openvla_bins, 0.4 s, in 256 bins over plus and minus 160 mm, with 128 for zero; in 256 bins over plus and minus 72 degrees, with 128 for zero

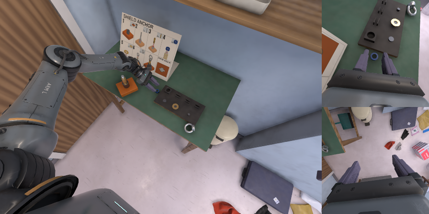R 523 230 376, 0 39 92, 85 49 -21, 94. L -37 -130 848, 67 54 51, -39 84 -37, 40. Base. Head 33 66. Camera 770, 0 -41 -91

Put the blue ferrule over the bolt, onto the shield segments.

128 128 128 128 128 128 255 137 140 145 128 128 128 108 128 128 128 128 128
